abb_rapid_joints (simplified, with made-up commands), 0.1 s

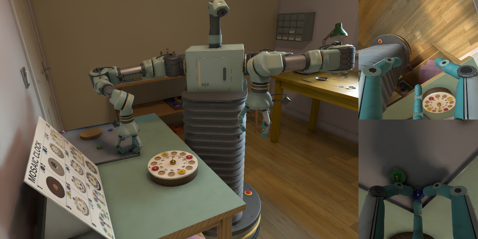R joints 82 69 -96 121 -129 96 78, 388 -346 805, 0 0 -100, -59 80 0, 23, tips 0 -20 132, 17 10 132, -17 9 132. L joints 104 45 -95 122 -114 108 68, 410 188 947, 0 0 -100, 90 44 0, 80, tips 0 48 147, 42 -24 147, -41 -24 146. Torso joints 296. Base. Camera 1308 113 1368, -89 -22 -39, -21 97 -6
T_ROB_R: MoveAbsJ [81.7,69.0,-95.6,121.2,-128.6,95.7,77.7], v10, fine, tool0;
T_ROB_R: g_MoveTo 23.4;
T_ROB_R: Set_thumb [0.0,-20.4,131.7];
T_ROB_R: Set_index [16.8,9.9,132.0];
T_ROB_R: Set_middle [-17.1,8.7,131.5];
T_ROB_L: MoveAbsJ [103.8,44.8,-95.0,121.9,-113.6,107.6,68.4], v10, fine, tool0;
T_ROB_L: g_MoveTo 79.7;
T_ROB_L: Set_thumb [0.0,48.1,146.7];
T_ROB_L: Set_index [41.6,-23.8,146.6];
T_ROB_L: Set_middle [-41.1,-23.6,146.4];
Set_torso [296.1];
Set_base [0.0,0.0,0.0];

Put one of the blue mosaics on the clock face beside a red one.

T_ROB_R: MoveAbsJ [84.2,68.8,-94.7,121.8,-127.6,98.9,77.8], v100, fine, tool0;
T_ROB_R: g_MoveTo 6.9;
T_ROB_R: Set_thumb [0.0,-18.3,130.7];
T_ROB_R: Set_index [13.6,7.7,130.7];
T_ROB_R: Set_middle [-15.2,8.9,130.8];
T_ROB_L: g_MoveTo 79.8;
T_ROB_L: Set_thumb [0.0,48.4,146.3];
T_ROB_L: Set_index [41.3,-23.6,146.9];
T_ROB_L: Set_middle [-40.7,-23.0,146.4];
Set_base [-0.1,0.1,0.0];
